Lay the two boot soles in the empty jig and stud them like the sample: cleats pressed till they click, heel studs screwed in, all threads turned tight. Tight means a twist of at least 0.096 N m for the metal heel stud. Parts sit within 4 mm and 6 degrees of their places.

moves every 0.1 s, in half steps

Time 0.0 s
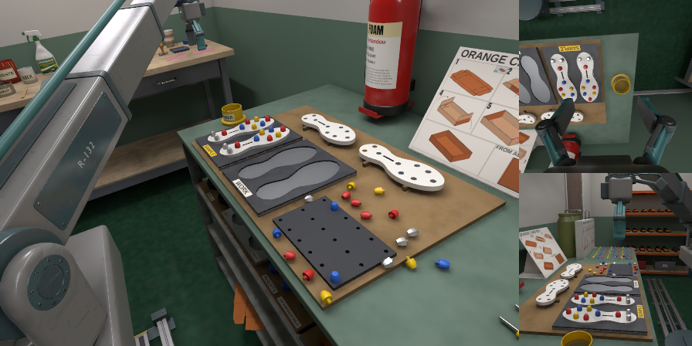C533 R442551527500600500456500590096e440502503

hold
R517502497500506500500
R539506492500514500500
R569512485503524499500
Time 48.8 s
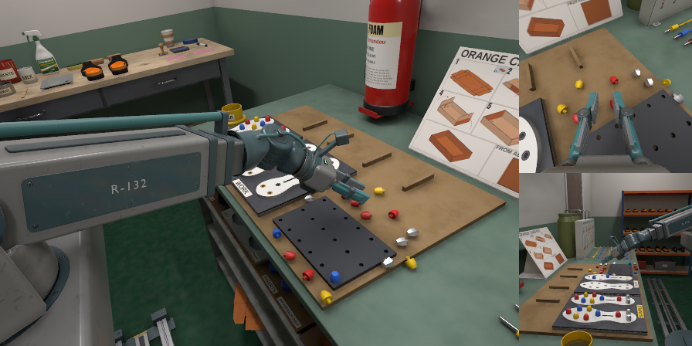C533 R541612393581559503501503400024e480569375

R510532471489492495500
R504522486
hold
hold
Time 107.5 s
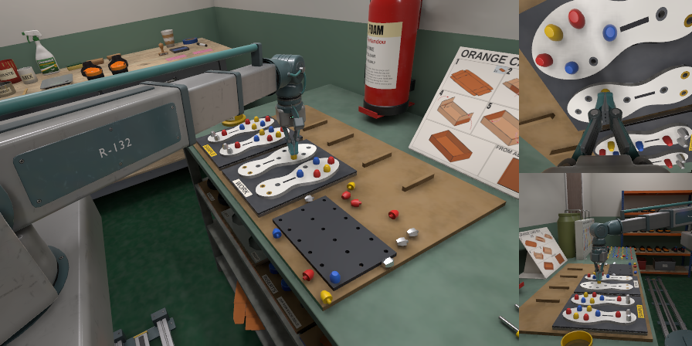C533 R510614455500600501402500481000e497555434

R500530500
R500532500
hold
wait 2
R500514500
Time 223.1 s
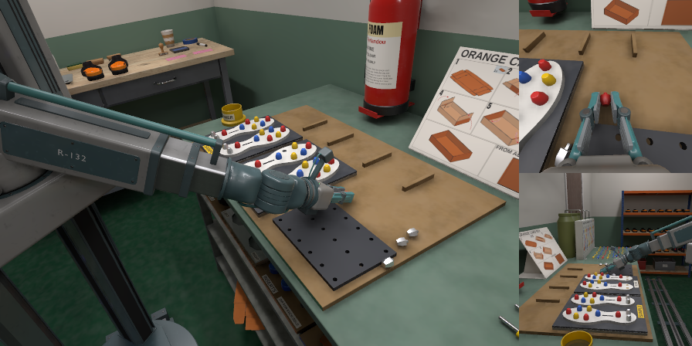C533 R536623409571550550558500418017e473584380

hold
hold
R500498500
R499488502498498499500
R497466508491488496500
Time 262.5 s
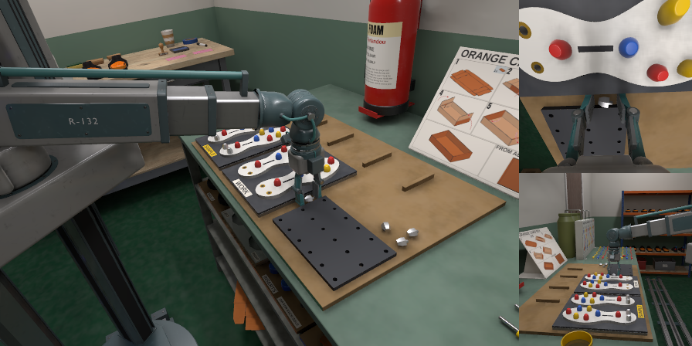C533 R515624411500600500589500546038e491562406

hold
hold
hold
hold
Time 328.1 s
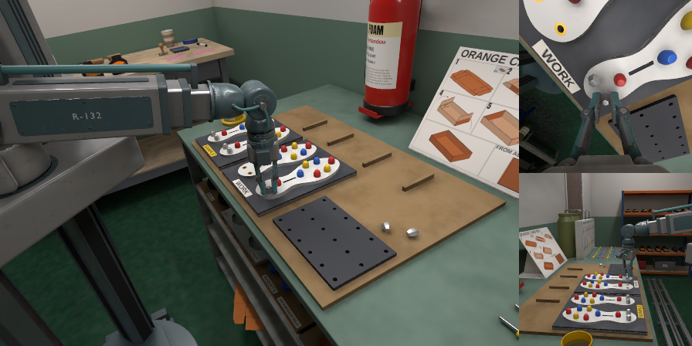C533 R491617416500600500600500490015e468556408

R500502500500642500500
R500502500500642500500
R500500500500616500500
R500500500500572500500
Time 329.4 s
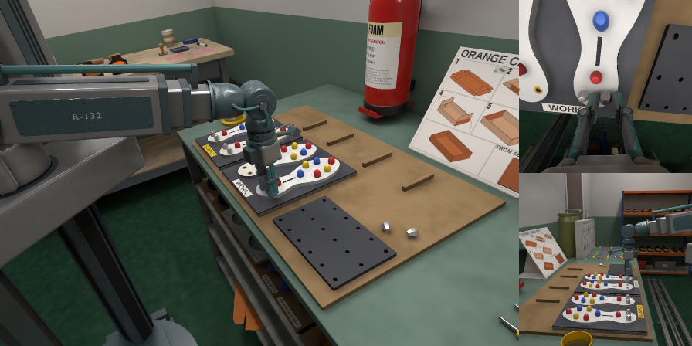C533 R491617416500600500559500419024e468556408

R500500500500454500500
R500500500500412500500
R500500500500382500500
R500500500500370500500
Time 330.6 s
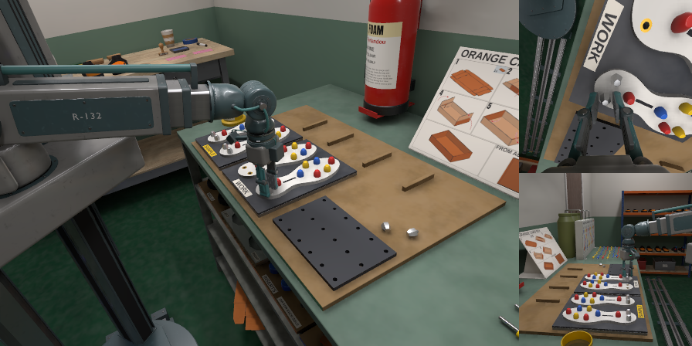C533 R491617416500600500548500588024e468556408

R500500500499364502500
R500500500500364500500
R500500500500364500500
R500500500500364500500
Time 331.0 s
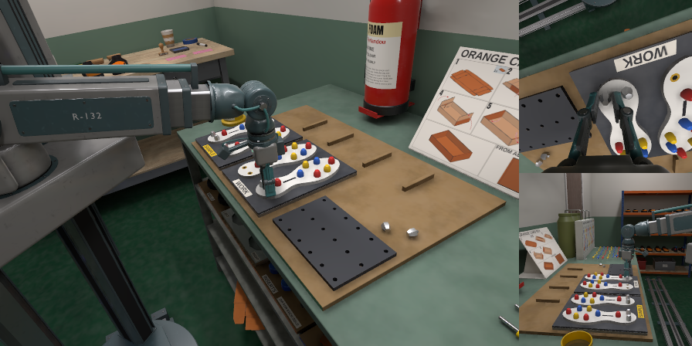C533 R491617416500600500470500595024e468556408

R500500500500364500500
R500500500500364500500
R500500500500364500500
R500500500500364500500
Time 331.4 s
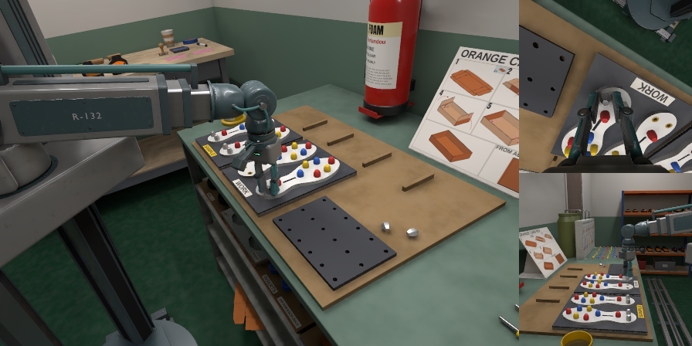C533 R491617416500600500410500544024e468556408

R500500500500364500500
R500500500500364500500
R500500500500364500500
R500500500500364500500
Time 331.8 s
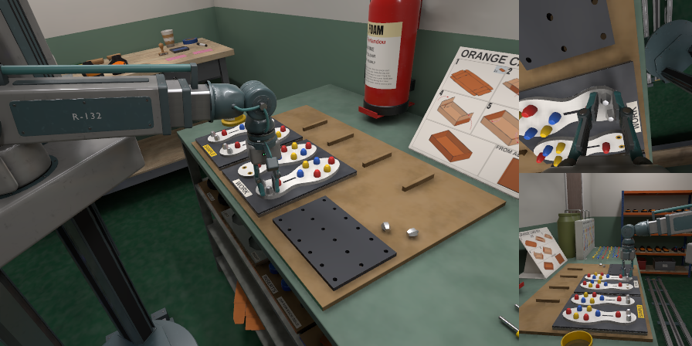C533 R491617416500600500406500466024e468556408

R500500500500364500500
R500500500500372500500
R500500500500410500500
R500500500500452500500
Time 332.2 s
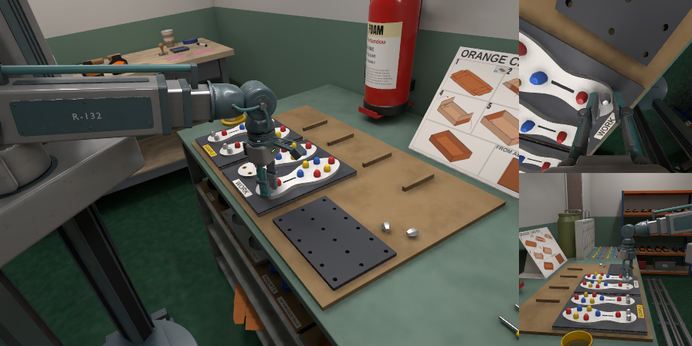C533 R491617416500600500453500412024e468556408

hold
hold
hold
R500500500500500500477
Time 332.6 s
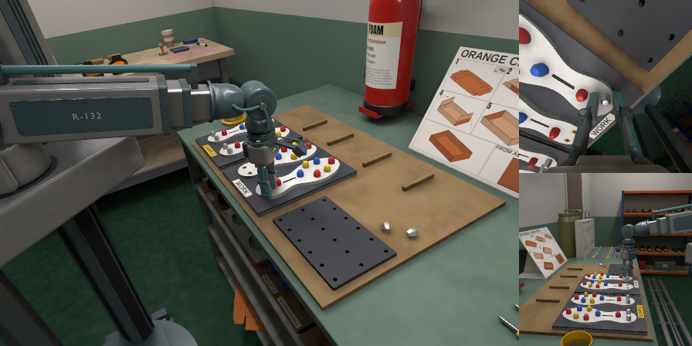C533 R491617416500600500460500408024e468556408

hold
hold
hold
hold
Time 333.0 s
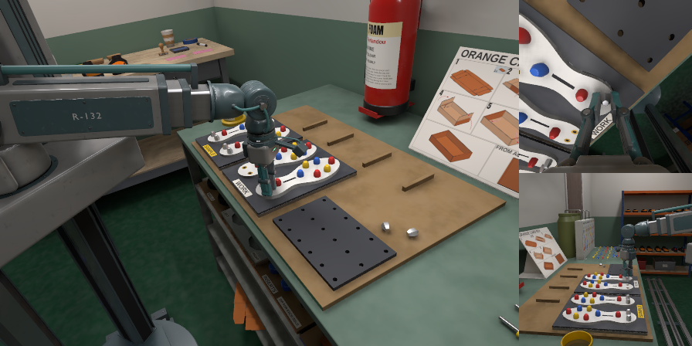C533 R491617416500600500460500408016e468556408

hold
R500500500500504500500
R500500500500516500500
R500502500500538500500
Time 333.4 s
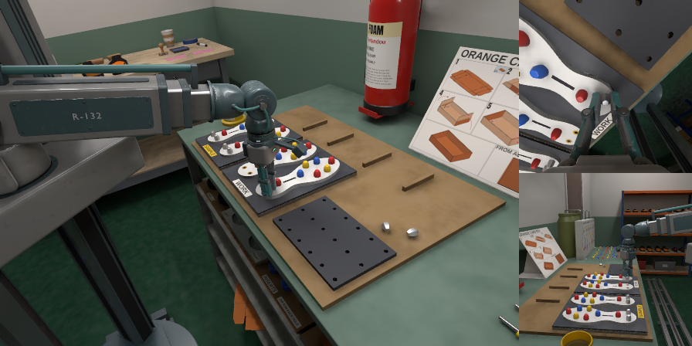C533 R491617416500600500455500411015e468556408

R500502500500574500500
R500502500500608500500
R500502500500628500500
R500502500500638500500
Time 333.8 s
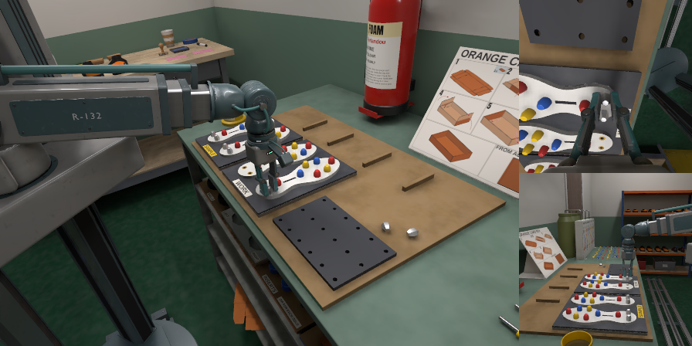C533 R491617416500600500417500445015e468556408

R500502500500640500500
R500502500500642500500
R500502500500642500500
R500502500500642500500
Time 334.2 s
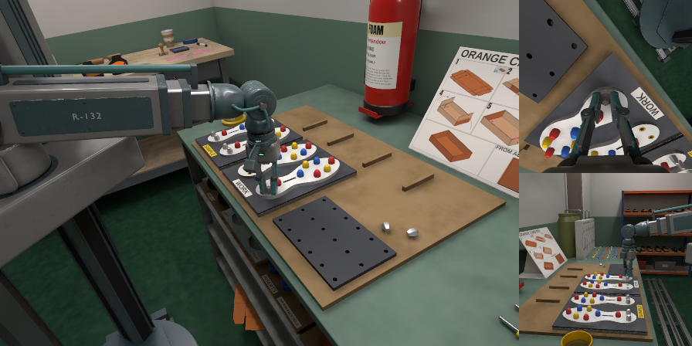C533 R491617416500600500406500535015e468556408

R500502500500640500500
R500500500500640500500
R500500500500640500500
R500500500500642500500
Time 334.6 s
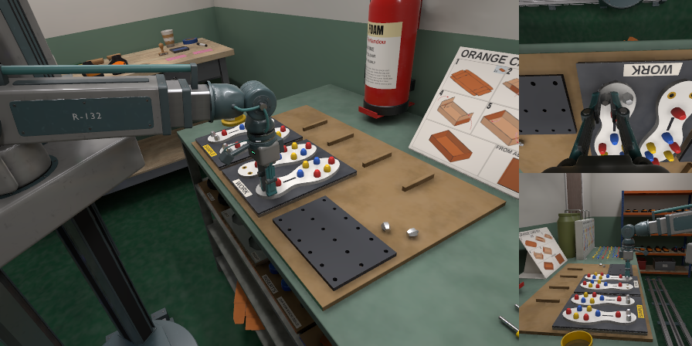C533 R491617416500600500462500593015e468556408

R500500500500642500500
R500500500500642500500
R500500500500642500500
R500500500500640500500
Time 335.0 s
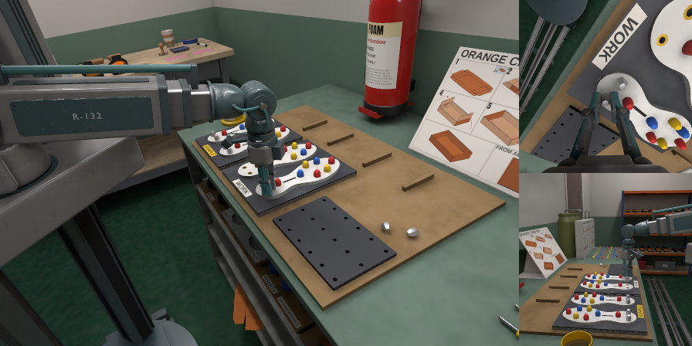C533 R491618416500600500544500590015e468556408

R500500500500640500500
R500500500500640500500
R500500500500642500500
R500500500500642500500
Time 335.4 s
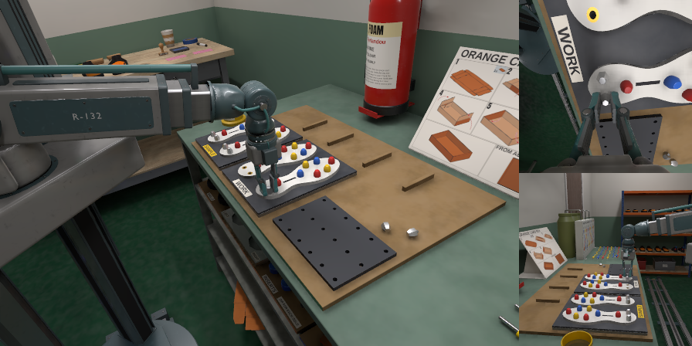C533 R491618416500600500596500528015e468556408

R500500500500642500500
R500500500500642500500
R500500500500642500500
R500500500500634500500
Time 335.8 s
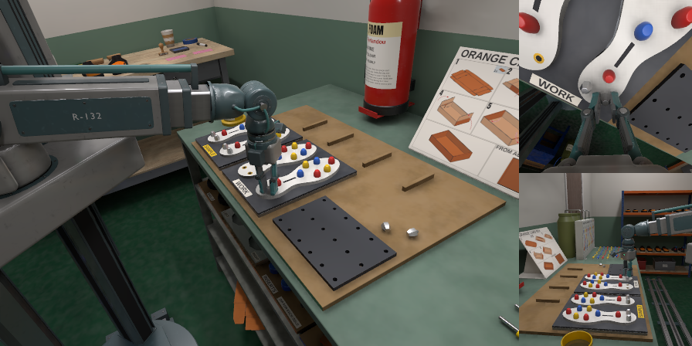C533 R491618416500600500585500447015e468556408

R500500500500594500500
R500500500500550500500
hold
hold
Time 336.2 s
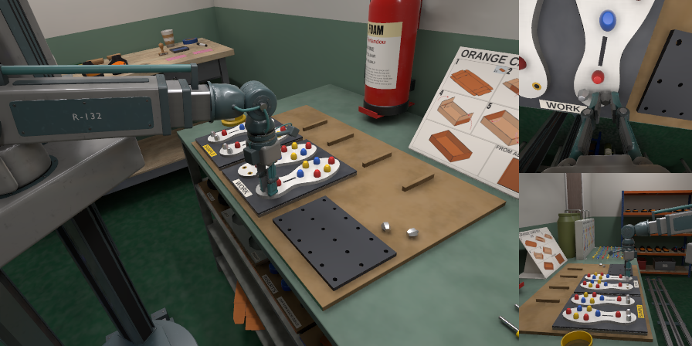C533 R491618416500600500564500423015e468556408

hold
hold
R500500500500500500510
R500500500500500500508
hold
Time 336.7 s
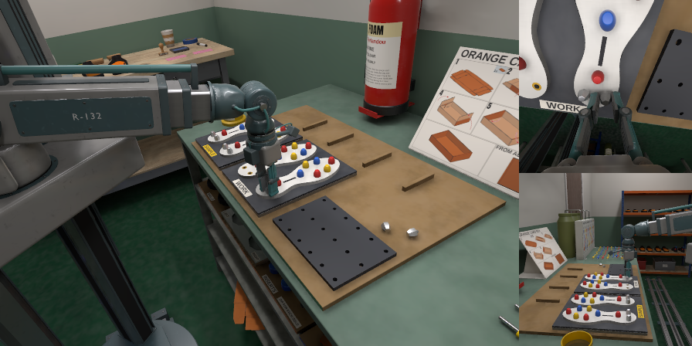C533 R491618416500600500564500423025e468556408

hold
R500500500500476500500
R500500500500432500500
R500500500500394500500
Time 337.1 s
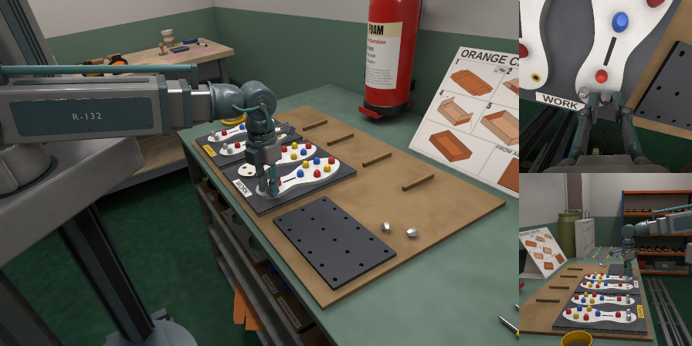C533 R491618416500600500580500439024e468556408

R500500500500372500500
R500500500500366500500
R500500500500364500500
R500500500500364500500
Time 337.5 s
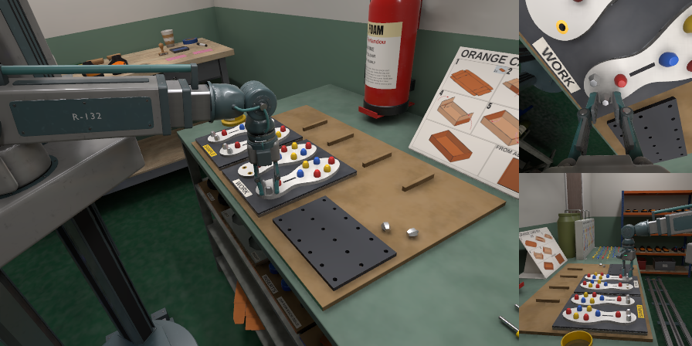C533 R491618416500600500599500514024e468556408

R500500500500364500500
R500500500500364500500
R500500500500366500500
R500500500500366500500
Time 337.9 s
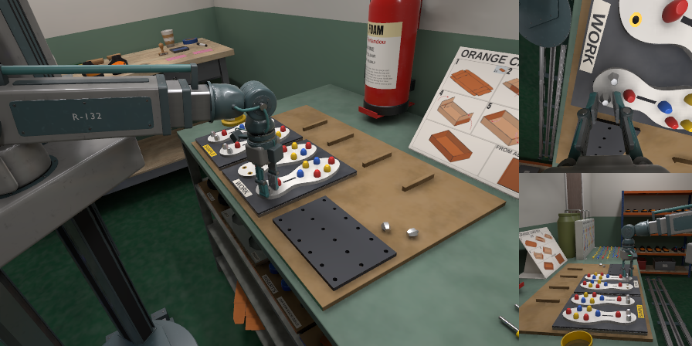C533 R491618416500600500559500581024e468556408

R500500500500364500500
R500500500500364500500
R500500500500364500500
R500500500500364500500
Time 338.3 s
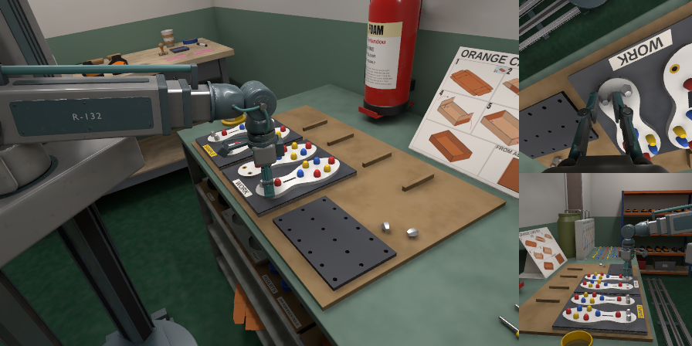C533 R491618416500600500483500598024e468556408

R500500500500364500500
R500500500500364500500
R500500500500364500500
R500500500500364500500
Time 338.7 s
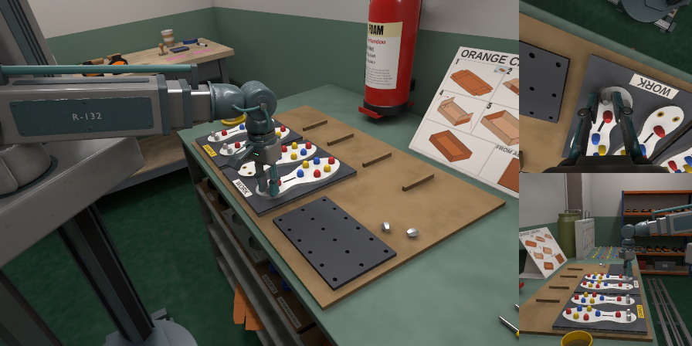C533 R491618416500600500417500556024e468556408

R500500500500364500500
R500500500500364500500
R500500500500364500500
R500500500500364500500
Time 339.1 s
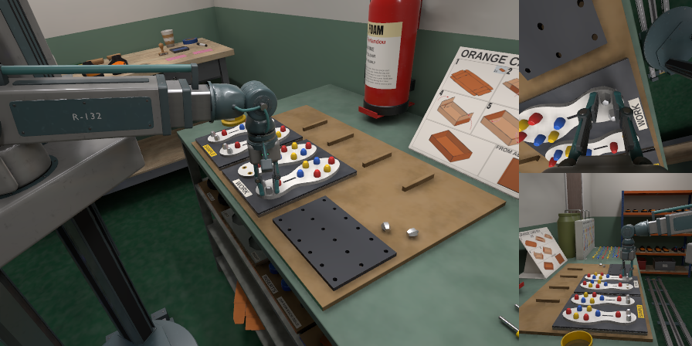C533 R491618416500600500402500478024e468556408

R500500500500364500500
R500500500500364500500
R500500500500364500500
R500500500500388500500
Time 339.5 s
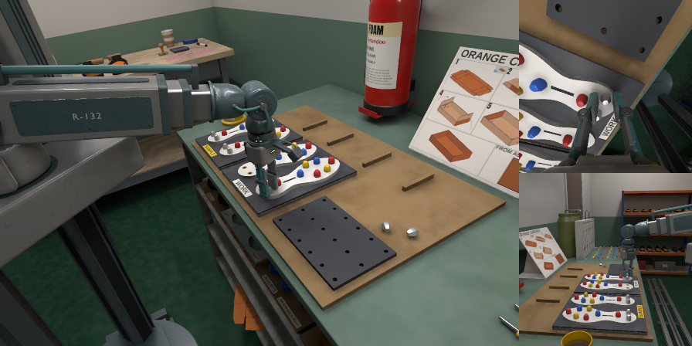C533 R491618416500600500440500420024e468556408

R500500500500432500500
hold
R500500500500492500500
hold
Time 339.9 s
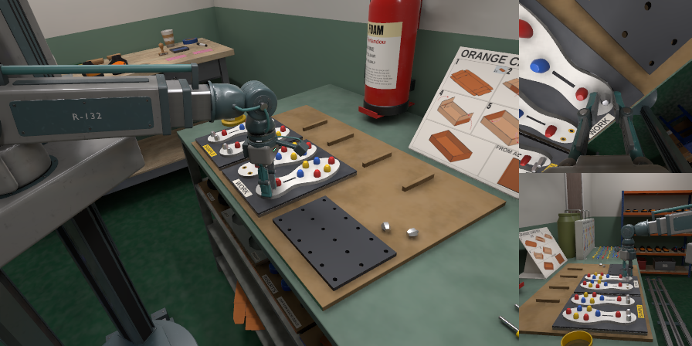C533 R491618416500600500466500406024e468556408

hold
R500500500500500500477
hold
hold
hold
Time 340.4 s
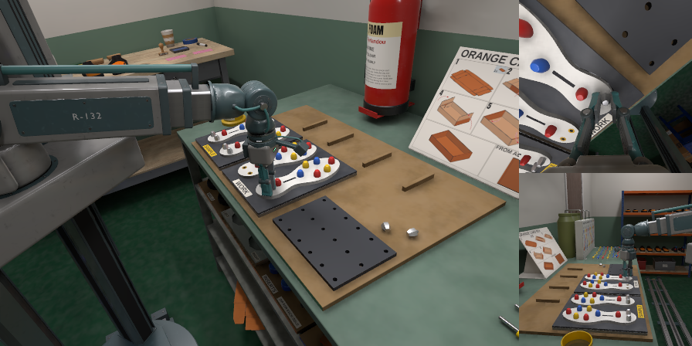C533 R491618416500600500466500406016e468556408

hold
hold
R500500500500510500500
R500502500500524500500
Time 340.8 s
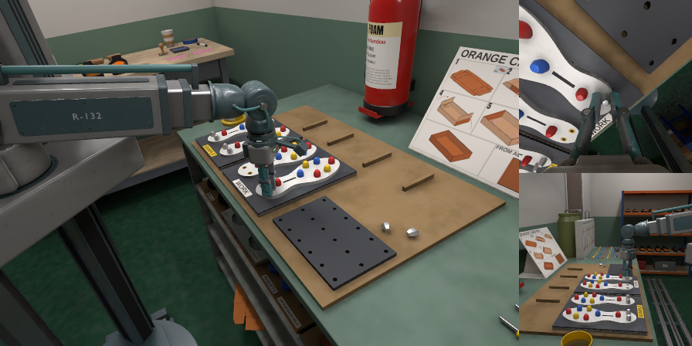C533 R491618416500600500464500407015e468556408

R500502500500554500500
R500502500500590500500
R500502500500618500500
R500502500500632500500
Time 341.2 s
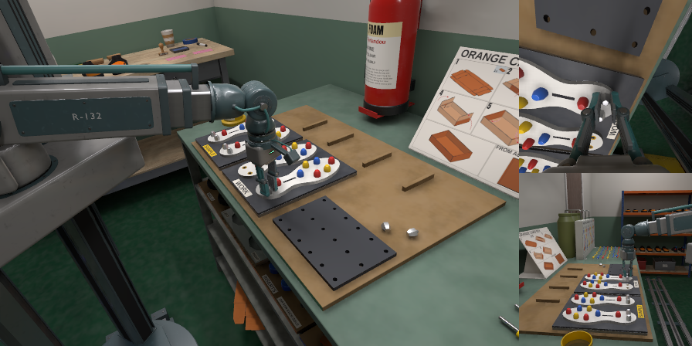C533 R491618416500600500422500438015e468556408

R500502500500636500500
R500502500500638500500
R500502500500638500500
R500502500500638500500
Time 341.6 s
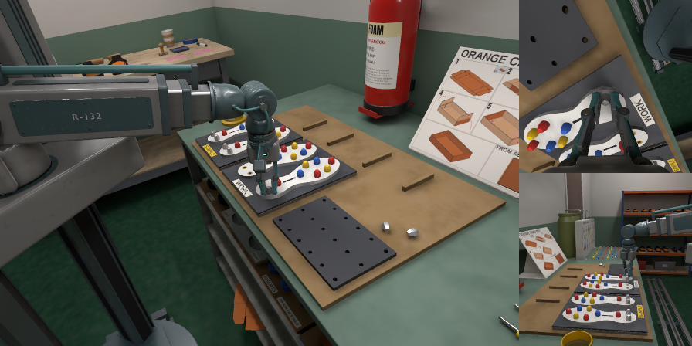C533 R491618416500600500401500514015e468556408

R500502500500638500500
R500500500500638500500
R500500500499638502500
R500500500499638502500
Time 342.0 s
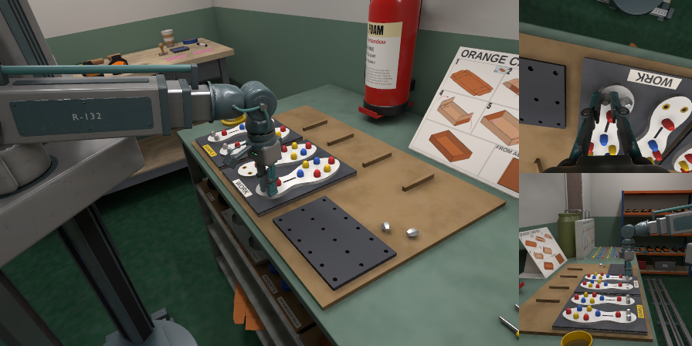C533 R491618416500600500443500582015e468556408

R500500500500638500500
R500500500498638499500
R500500500500638500500
R500500500499636502500
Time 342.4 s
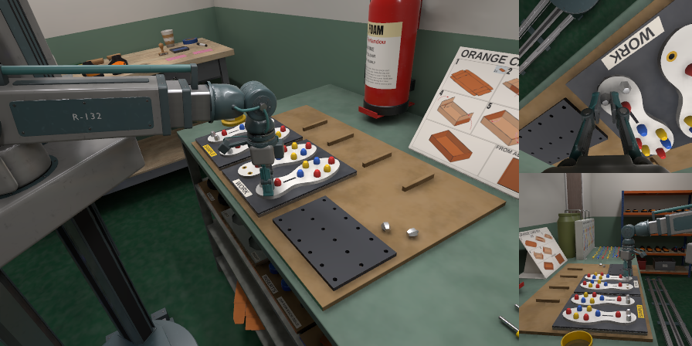C533 R491618416500600500521500598015e468556408

R500500500500636500500
R500500500500638500500
R500500500500638500500
R500500500499638502500
